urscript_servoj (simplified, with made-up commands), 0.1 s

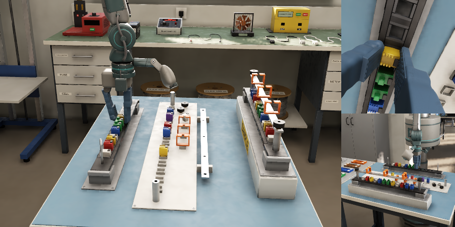R joints -25 67 102 -1 11 106, 485 214 51, 0 0 -100, 98 18 0, 21. Torso joints 478. Base. Camera 874 -800 504, -22 90 -38, 97 24 1
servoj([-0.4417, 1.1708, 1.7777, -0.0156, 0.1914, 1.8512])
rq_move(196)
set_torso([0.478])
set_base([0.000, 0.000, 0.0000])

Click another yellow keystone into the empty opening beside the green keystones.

servoj([-0.4411, 1.1972, 1.7555, -0.0173, 0.1888, 1.8519])
rq_move(255)
set_base([0.000, 0.000, -0.0001])
